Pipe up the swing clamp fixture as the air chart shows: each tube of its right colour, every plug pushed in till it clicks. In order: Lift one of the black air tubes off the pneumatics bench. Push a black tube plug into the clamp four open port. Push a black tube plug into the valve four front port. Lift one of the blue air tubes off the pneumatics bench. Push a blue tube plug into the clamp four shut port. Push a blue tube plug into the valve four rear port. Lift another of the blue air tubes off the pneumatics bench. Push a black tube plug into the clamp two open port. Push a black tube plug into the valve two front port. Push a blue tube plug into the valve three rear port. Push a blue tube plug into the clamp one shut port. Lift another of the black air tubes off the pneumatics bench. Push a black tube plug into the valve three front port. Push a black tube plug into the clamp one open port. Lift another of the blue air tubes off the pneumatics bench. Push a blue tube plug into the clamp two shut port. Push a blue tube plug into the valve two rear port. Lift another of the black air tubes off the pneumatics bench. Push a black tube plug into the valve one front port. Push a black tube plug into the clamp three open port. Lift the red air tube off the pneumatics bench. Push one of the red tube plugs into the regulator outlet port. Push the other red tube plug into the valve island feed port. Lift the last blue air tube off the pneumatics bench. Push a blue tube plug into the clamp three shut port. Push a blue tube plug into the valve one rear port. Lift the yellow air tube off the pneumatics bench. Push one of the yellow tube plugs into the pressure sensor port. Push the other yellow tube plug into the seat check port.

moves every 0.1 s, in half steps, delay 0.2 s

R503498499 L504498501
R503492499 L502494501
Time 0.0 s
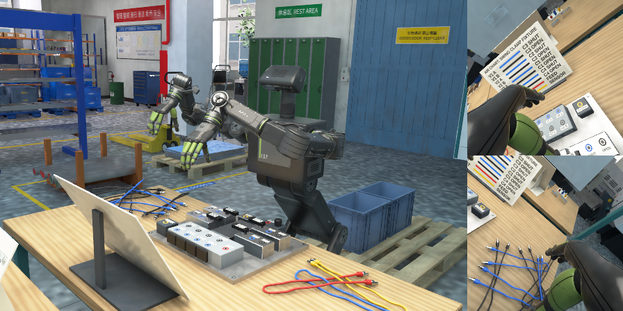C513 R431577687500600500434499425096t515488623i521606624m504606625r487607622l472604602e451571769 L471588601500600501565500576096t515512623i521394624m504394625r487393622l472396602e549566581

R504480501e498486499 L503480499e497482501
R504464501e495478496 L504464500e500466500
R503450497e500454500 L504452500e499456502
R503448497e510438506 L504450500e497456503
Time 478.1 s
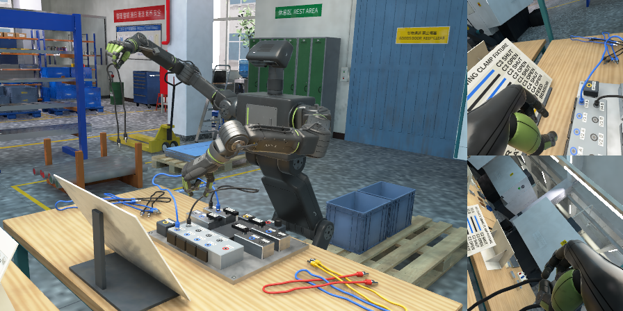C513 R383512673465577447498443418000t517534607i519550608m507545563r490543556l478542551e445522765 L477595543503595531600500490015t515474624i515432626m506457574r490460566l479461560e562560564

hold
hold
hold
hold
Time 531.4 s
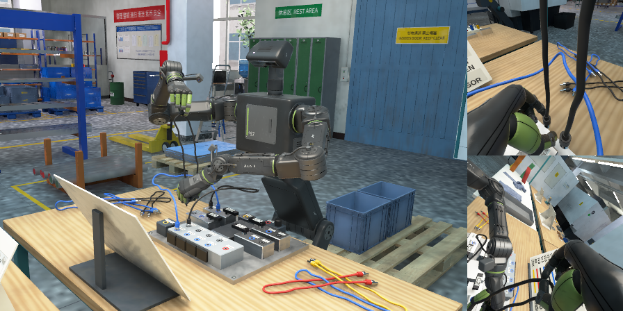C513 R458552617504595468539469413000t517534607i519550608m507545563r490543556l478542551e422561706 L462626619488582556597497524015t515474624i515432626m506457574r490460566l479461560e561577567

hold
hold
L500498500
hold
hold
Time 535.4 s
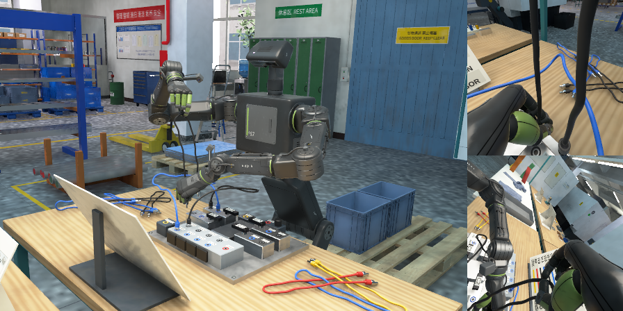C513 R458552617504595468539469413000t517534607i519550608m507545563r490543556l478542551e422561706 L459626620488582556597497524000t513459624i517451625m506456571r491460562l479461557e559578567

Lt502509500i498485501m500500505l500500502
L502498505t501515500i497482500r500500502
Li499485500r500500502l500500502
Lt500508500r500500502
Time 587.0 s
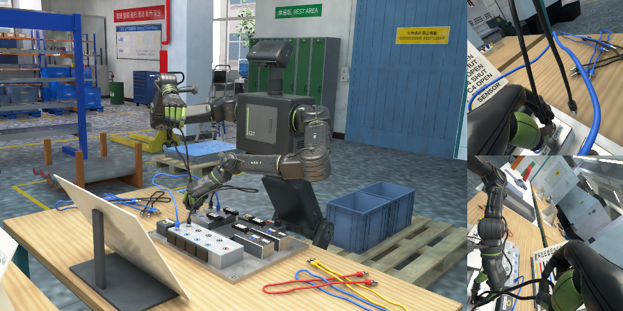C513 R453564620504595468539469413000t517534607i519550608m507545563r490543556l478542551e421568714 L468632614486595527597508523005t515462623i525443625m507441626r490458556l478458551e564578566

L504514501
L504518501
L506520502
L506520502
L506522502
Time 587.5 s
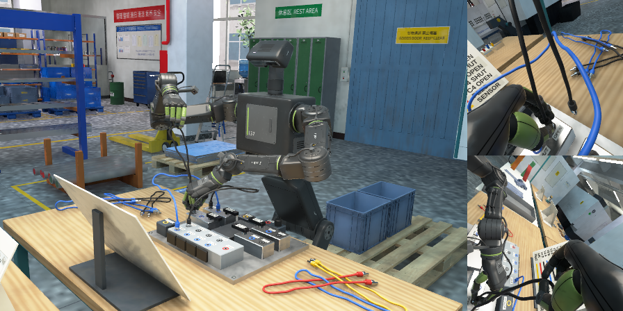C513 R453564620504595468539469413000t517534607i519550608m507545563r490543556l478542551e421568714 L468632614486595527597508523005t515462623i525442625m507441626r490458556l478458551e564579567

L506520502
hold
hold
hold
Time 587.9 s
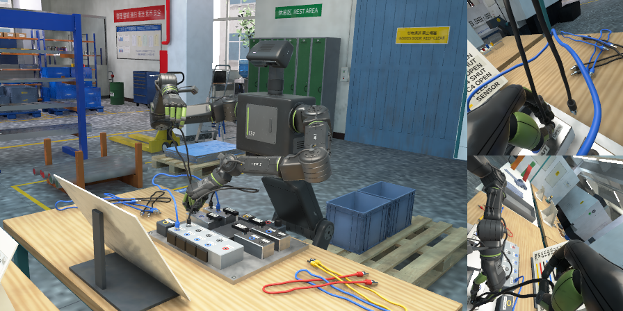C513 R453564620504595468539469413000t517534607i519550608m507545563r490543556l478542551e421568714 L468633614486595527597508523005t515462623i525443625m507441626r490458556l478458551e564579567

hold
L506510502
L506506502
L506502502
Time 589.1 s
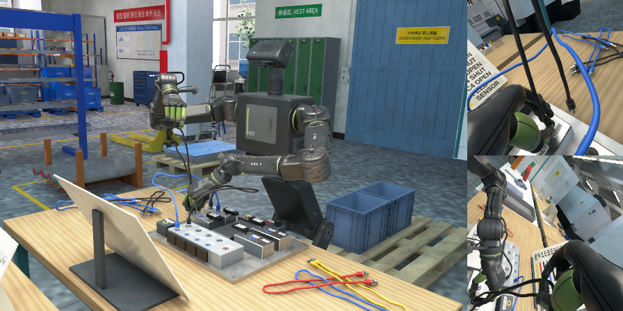C513 R453564620504595468539469413000t517534607i519550608m507545563r490543556l478542551e421568714 L469633614487595527597507523022t515470623i525434625m507433626r490459558l478459553e564579567

Lm500501500l500500503
Lt500501500m500502500r500500504l500500503
L502494501t500504500i499498500m500498500l500500502
L502474494r500500502
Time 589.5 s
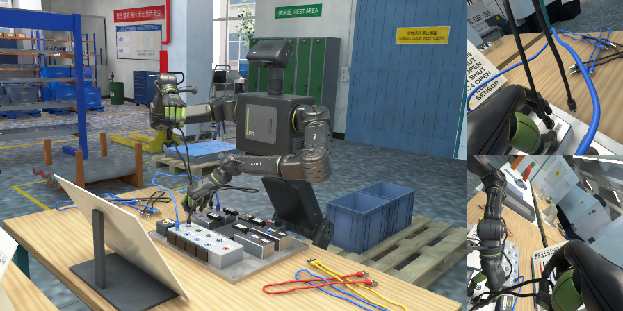C513 R453564620504595468539469413000t517534607i519550608m507545563r490543556l478542551e421568714 L469633614487595527597507523026t515473624i524432625m506432625r490460564l478460557e564579567

L504454489m500498500e502464490
L507440477499498497500i500499500l500500501
L510434468498498495500
R506496500 L515436456497498492500
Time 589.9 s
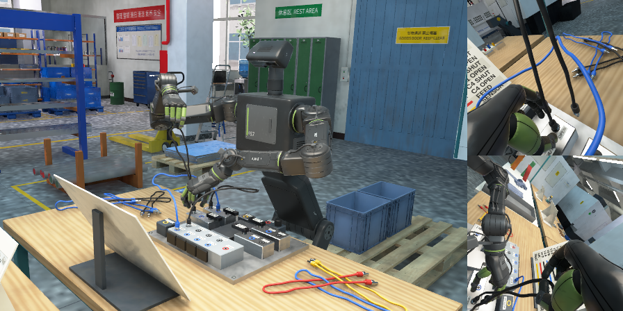C513 R453564620504595468539469413000t517534607i519550608m507545563r490543556l478542551e421568714 L470623610488596526597506524032t515477624i523429625m506429625r490460566l478460559e565572565

R510498497500502500500 L521444450497500492500l501501501
R513498494500504500500 L528452444498500495500
R516496493500506500500 L530462445498498495500
R520496493500508500500 L530474451
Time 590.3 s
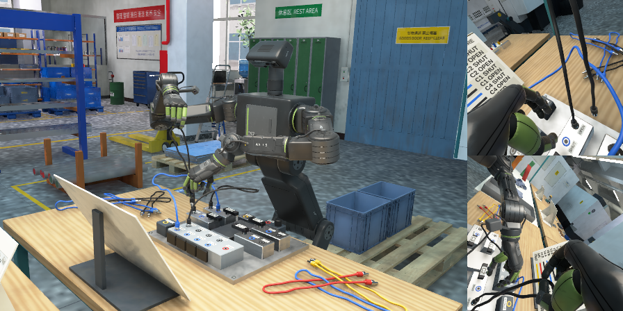C513 R454564619504595468537469412000t517534607i519550608m507545563r490543556l478542551e421568713 L475612599493597524597501525032t515477624i523429625m506429625r490460566l479461560e572563563

R521496491500508500500 L525480463
R521496489500510500500 L514488480
R522496487500512500500
R521496485499512502500
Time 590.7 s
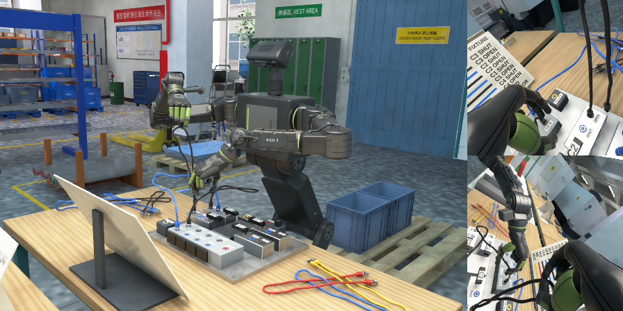C513 R458563616502595468532469410000t517534607i519550608m507545563r490543556l478542551e422567710 L479609592493597524597500525032t515477624i523429625m506429625r490460566l479461560e579560562

R520498482500512500500
R518498481500514500500
R515496482500514500500
R511496483499514502500
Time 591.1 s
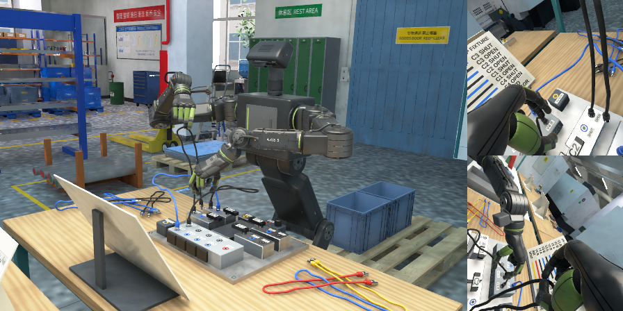C513 R462563612498595468522469407000t517534607i519550608m507545563r490543556l478542551e422565704 L479609592494597523597500525032t515477624i523429625m506429625r490460566l479461560e579560562

R507496481497516501500
R503498482498516499500
R501498481500514500500
R496498483500512500500
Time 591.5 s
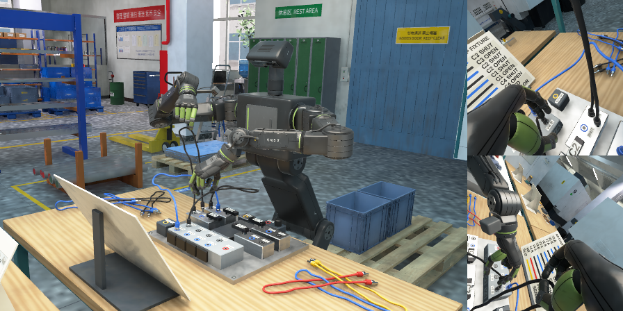C513 R463563608495595468512469406000t517534607i519550608m507545563r490543556l478542551e423563699 L479609592494597523597500525032t515477624i523429625m506429625r490460566l479461560e579560562

R495500485500512500500
R494500487500510500500
R494498489500508500500
R492498493500508500500
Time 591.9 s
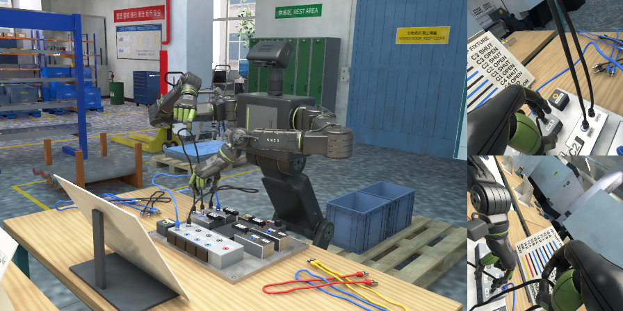C513 R462563604492595469504469405000t517534607i519550608m507545563r490543556l478542551e424562695 L479609592494597523597500525032t515477624i523429625m506429625r490460566l479461560e579560562

R493498495500506500500
R495498496499504502500
R497498497499504502500
hold
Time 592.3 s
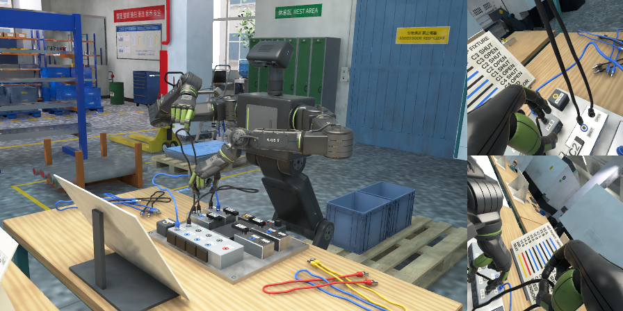C513 R460563602490595469499469405000t517534607i519550608m507545563r490543556l478542551e425562694 L479609592494597523597500525032t515477624i523429625m506429625r490460566l479461560e579560562

hold
hold
hold
hold
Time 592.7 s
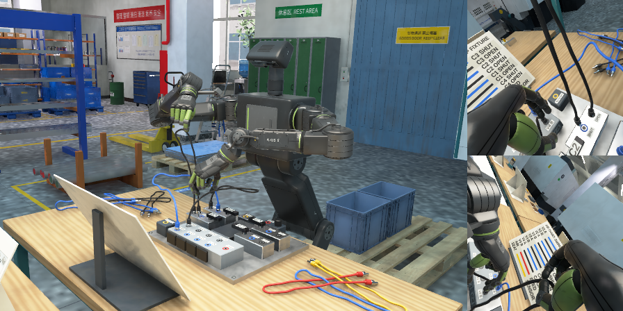C513 R460563601490595469499469405000t517534607i519550608m507545563r490543556l478542551e425562693 L479609592494597524597500525032t515477624i523429625m506429625r490460566l479461560e579560562

hold
hold
hold
hold
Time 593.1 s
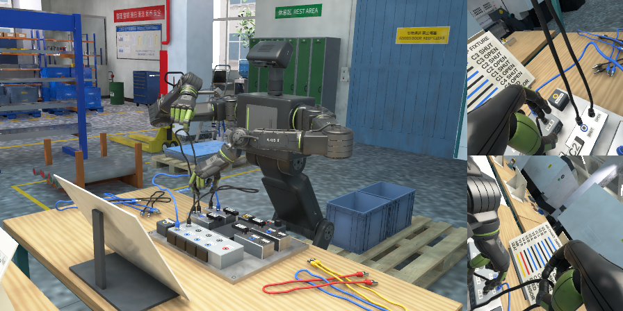C513 R460563601490595469499469405000t517534607i519550608m507545563r490543556l478542551e425562693 L479609592494597523597500525032t515477624i523429625m506429625r490460566l479461560e579560562

hold
hold
hold
hold
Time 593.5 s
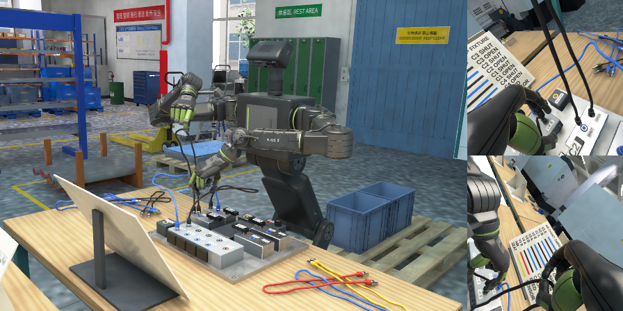C513 R460563601490595469499469405000t517534607i519550608m507545563r490543556l478542551e425562693 L479609592494597524597500525032t515477624i523429625m506429625r490460566l479461560e579560562

L500500504i500501500m500501500
L492516514503506499500t500498500i500502500
L483534528503512499500t501492499i500504499m500504499r500500498l500500498e470512501
L477550536503516497500t500498500i500502500m500502500r499500500l500500499e461516502
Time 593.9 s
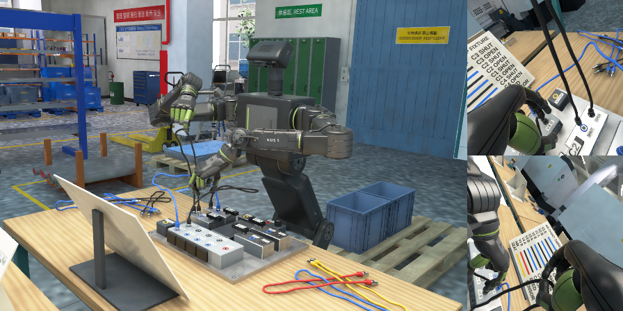C513 R460563601490595469499469405000t517534607i519550608m507545563r490543556l478542551e425562693 L478611593494597524597500523031t515476624i523430625m506430625r490460566l479461560e578561562

L478558539505518498500t500502500i500499500m500499500l500500501
L486558535505516498500t499504501r500500501l500500501
L495552530503512499500
L499540525503508499500
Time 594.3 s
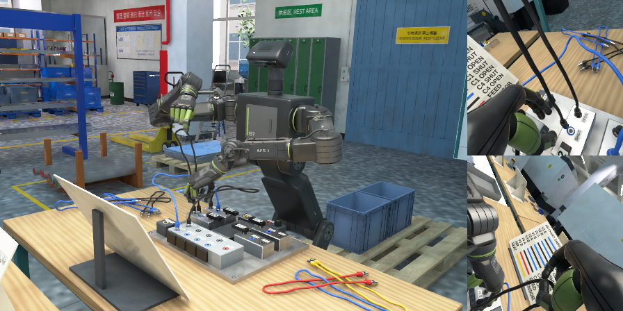C513 R460563601490595469499469405000t517534607i519550608m507545563r490543556l478542551e425562693 L474623600500596528599497511029t515475624i524431625m506431625r490460566l479461560e570566563

L500528517
R501498503 L500514511
hold
hold
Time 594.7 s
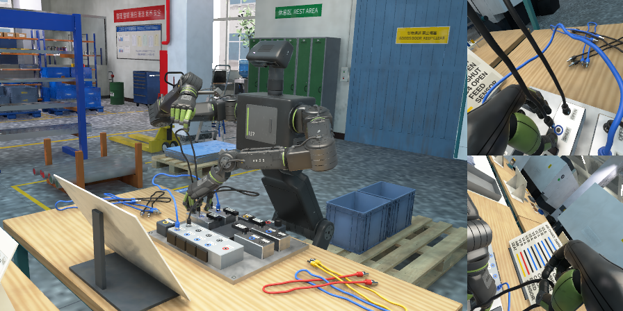C513 R460563601490595469499469405000t517534607i519550608m507545563r490543556l478542551e425562693 L473629604501596529600496507031t515476624i524430625m506430625r490460566l479461560e568570564

hold
hold
hold
hold
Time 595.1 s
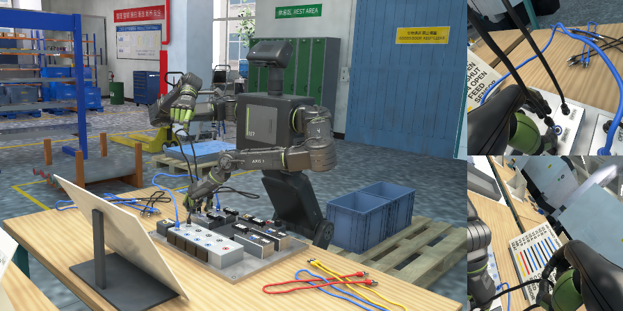C513 R460563601490595469499469405000t517534607i519550608m507545563r490543556l478542551e425562693 L473629604501596529600496507031t515476624i524430625m506430625r490460566l479461560e568570564

hold
hold
hold
hold
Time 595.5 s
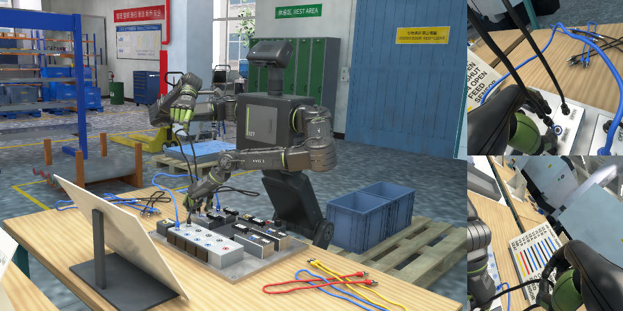C513 R460563601490595469499469405000t517534607i519550608m507545563r490543556l478542551e425562693 L473629604501596529600496507031t515476624i524430625m506430625r490460566l479461560e568570564

hold
L500496504
Lt500494500i500504500m500505500
L500496504
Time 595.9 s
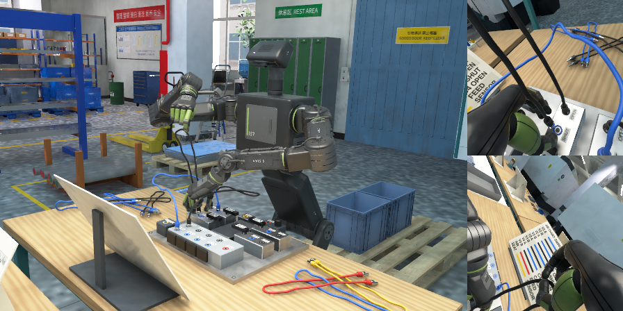C513 R460563601490595469499469405000t517534607i519550608m507545563r490543556l478542551e425562693 L473629604501596529600496507031t515476624i524430625m506430625r490460566l479461560e568570564

Lt500494500i500504500m500505500
Lt500495500i500504500m500505500
Lt500496500i500504500m500505500
Lt500496500i500505500m500505500
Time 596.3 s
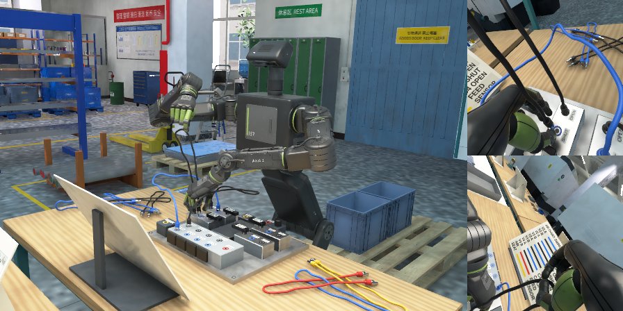C513 R460563601490595469499469405000t517534607i519550608m507545563r490543556l478542551e425562693 L473629605501596529600496507017t515468624i524436625m506437625r490460566l479461560e567570564

Lt500496500i500505500m500505500
Lt500496500i500505500m500504500
Lt500498499i500501499m500501499
Lt501491497i499503498m500502498r500500498l500500498
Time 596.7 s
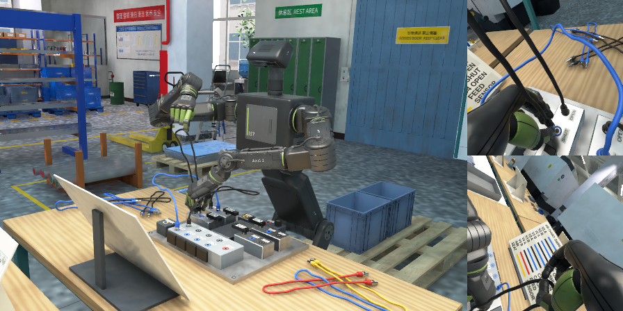C513 R460563601490595469499469405000t517534607i519550608m507545563r490543556l478542551e425562693 L473629605501596529600497507009t515465625i524441626m506442625r490460566l479461560e567570564

Lt502485494i499506497m500505497r500500497l501500497
Lt502484494i499508498m500506497r500500497
L501496503m499507497r500500497l501499497
L501492503t501487495r500500497
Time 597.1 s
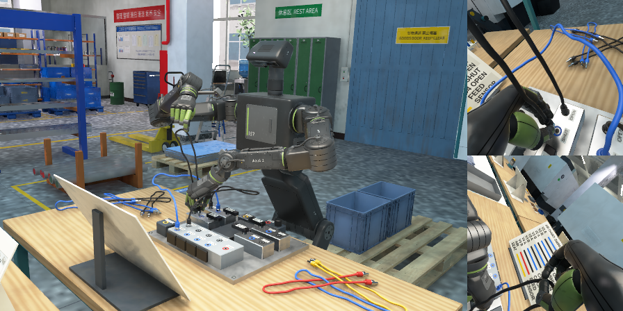C513 R460563601490595469499469405000t517534607i519550608m507545563r490543556l478542551e425562693 L473629605501596529600496507007t515463623i524440625m506442625r490460563l479461557e567570564

L501488503i498509497r500500497l500500498
L502484501m500505498r500500497l500500498
L502482501
L501486503r500499497l500499498
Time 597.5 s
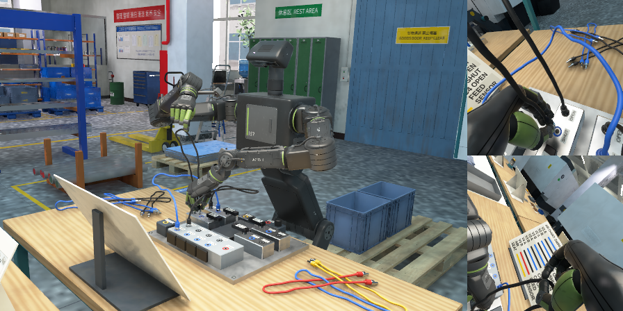C513 R460563601490595469499469405000t517534607i519550608m507545563r490543556l478542551e425562693 L473627605501596529600496507005t515462623i525440625m505444624r490460560l479460554e568569564

hold
hold
Li497510496r499499499l500499499
hold
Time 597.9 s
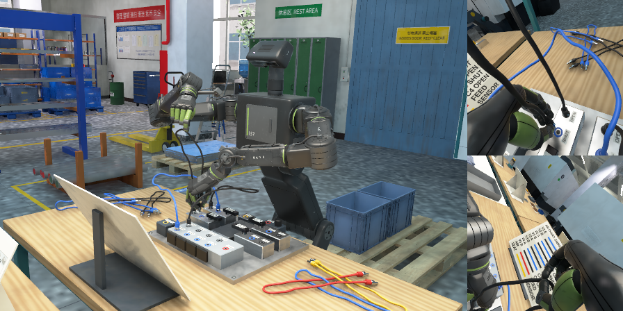C513 R460563601490595469499469405000t517534607i519550608m507545563r490543556l478542551e425562693 L473626605501596529600497507005t515462623i525440625m505444624r490459557l479459552e568568564

hold
Li498509497r500498499
hold
hold
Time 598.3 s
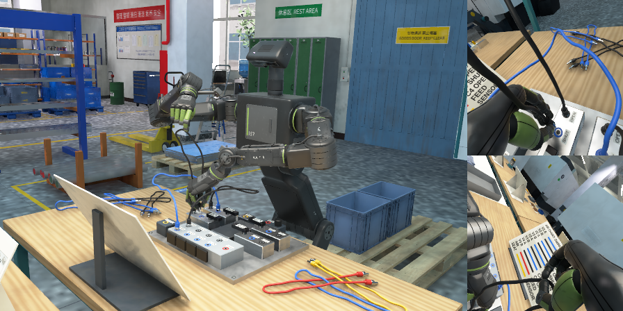C513 R460563601490595469499469405000t517534607i519550608m507545563r490543556l478542551e425562693 L473626605501596529600497507005t515463623i523440625m505444624r490457556l478459551e568568564

L498478495499498502500
L494456487
L490440475497494503500t502486495i499508497m500505498
L488436463494490504500e499464497
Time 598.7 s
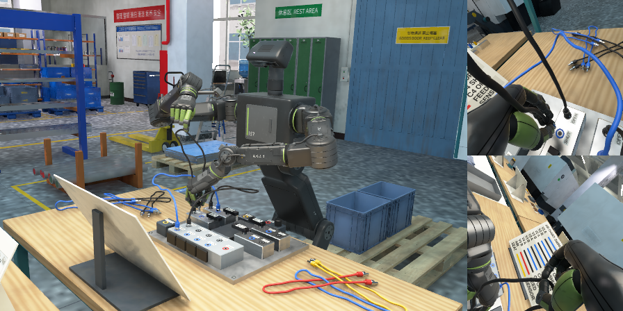C513 R460563601490595469499469405000t517534607i519550608m507545563r490543556l478542551e425562693 L473622603500596529600497508005t515462623i523440625m505444624r490457556l478459551e568567563

L485442451494488504500
L485456440495488502500
R504502500 L492470432495488502500
R508506497 L502480428492488503500
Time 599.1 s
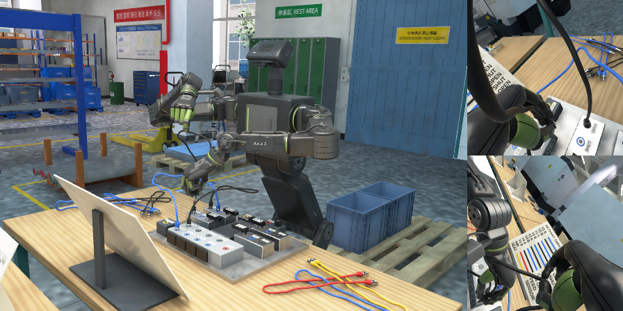C513 R460563602490595469499469405000t517534607i519550608m507545563r490543556l478542551e425562693 L469610593495597525599500516005t515462623i524440625m505444624r490457556l478459551e569560563

R516512493500502500500 L521490429492488503500
R523518490500504500500 L539500433494488504500
R527522487500506500500 L550512442494488504500
R530526484500506500500 L553520447492488503500e555502502
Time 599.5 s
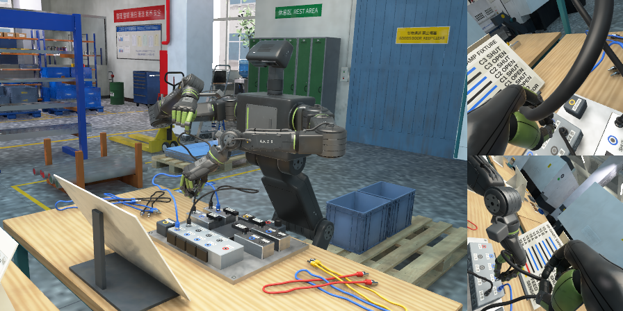C513 R462566600490595470497469405000t517534607i519550608m507545563r490543556l478542551e426563691 L472608577491598520597504525005t515462623i524440625m505444624r490457556l478459551e577560562

R530528484500506500500e513508473 L548532454492488503500
R530528484500504500500e511508476 L542544463495490502500
R527524485498504499500 L531556476495490502500
R524522488498504499500 L518558488493490502500
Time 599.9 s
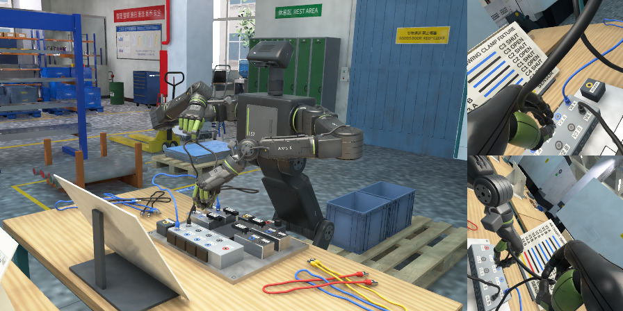C513 R469572595488595470493469405000t517534607i519550608m507545563r490543556l478542551e428565685 L483615566487598515594508533005t515462623i524440625m505444624r490457556l478459551e588561563

R517518494500504500500 L507550498
R510510497 L501534503
R504504500 L500518504
hold
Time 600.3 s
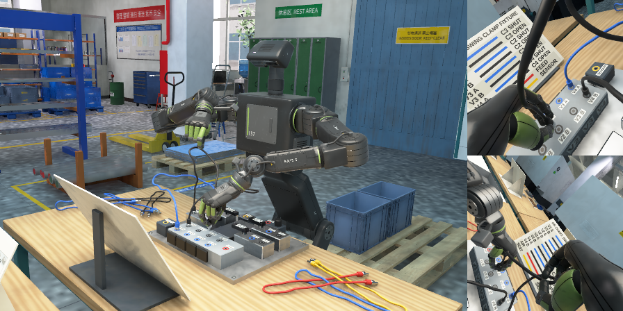C513 R473576593488595470491469405000t517534607i519550608m507545563r490543556l478542551e431567682 L485627563485598511592510537005t515462623i524440625m505444624r490457556l478459551e590566564

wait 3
L499496502
hold
R499496504 L499496504
hold
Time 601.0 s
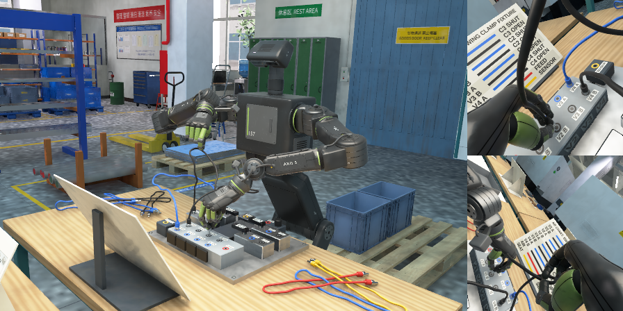C513 R473576593488595470491469405000t517534607i519550608m507545563r490543556l478542551e431567681 L485627563485598511592510537005t515462623i524440625m505444624r490457556l478459551e590567564

hold
hold
L500500506494500504500t503478491i498512496m500509496
L499504508489500506500t503476490i497513496m500510495
L502504507t503476489i497514495
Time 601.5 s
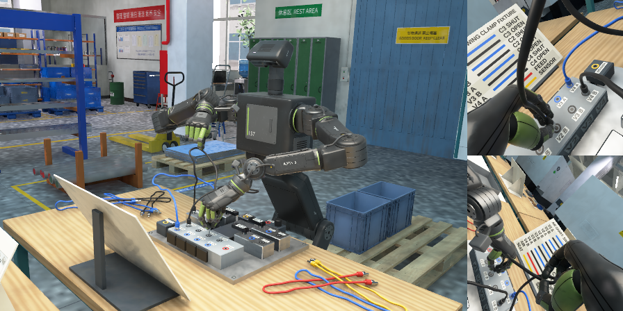C513 R473576593488595470491469405000t517534607i519550608m507545563r490543556l478542551e431567681 L485627564484598509592512537005t515462623i524440625m505444624r490457556l478459551e590567564

L500504504t503477490i496517494
L499504504t502479491i496519493m500503499
L499504504t502481492i496518494m500500501
L500504504t501483493i497515495m500498502
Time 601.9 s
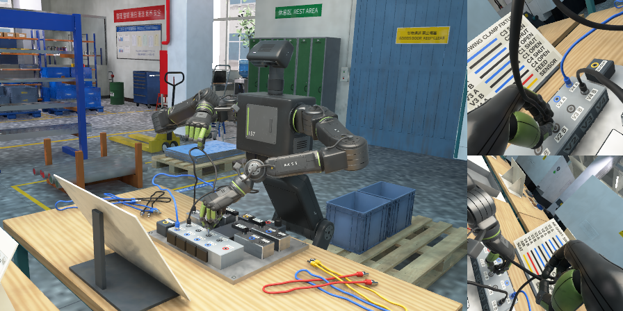C513 R473576593488595470491469405000t517534607i519550608m507545563r490543556l478542551e431567681 L485629564482598506592514537000t516459623i525438626m505451621r490457556l478459551e590568564

L501508503t501486494i497514495m501497502
L501508503500500500500t501488495i497513495m501496502
Lt500491497i497513496m501495503
hold
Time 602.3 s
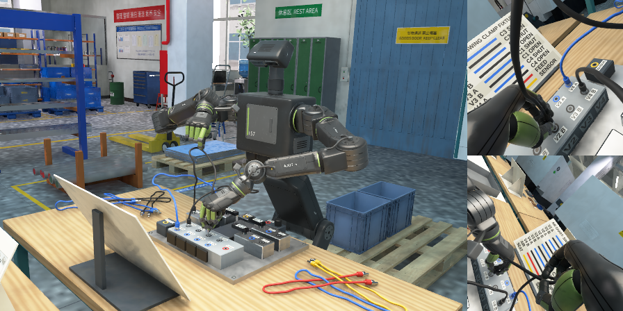C513 R473576593488595470491469405000t517534607i519550608m507545563r490543556l478542551e431567681 L484629564482598506592515537000t516458623i525437626m505450622r490457556l478459551e591569564

Lt500489496i497515495
Lt500490496i497514495
L500502504m501495503
L500498504m501494503
